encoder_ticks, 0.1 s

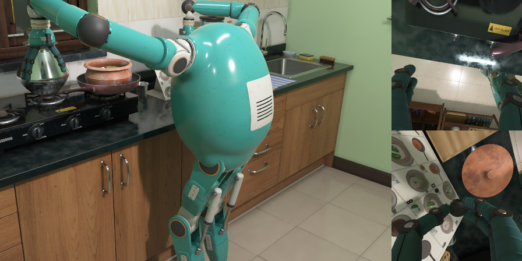R joints 83 93 -63 109 104 -92 -112, 409 -376 220, 0 0 -100, -85 53 0, 18, tips 0 -19 145, 12 16 146, -12 18 146. L joints 30 111 -7 96 -68 100 -78, 353 509 298, 0 0 -100, 0 -100 0, 126, tips 0 75 145, 12 -74 147, -12 -74 147. Torso joints 475. Base. Camera -912 1399 661, 54 -76 -36, -81 -59 3
2998,3108,1330,3286,3230,1000,778,18,0,-19,145,12,16,146,-12,18,146,2394,3308,1964,3137,1272,3183,1157,126,0,75,145,12,-74,147,-12,-74,147,475,0,0,2048

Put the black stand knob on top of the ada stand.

3059,3030,1366,3272,3247,923,694,4,0,-3,139,12,4,142,-12,6,142,2393,3310,1963,3137,1274,3181,1156,126,0,75,145,12,-74,147,-12,-74,147,475,0,0,2048
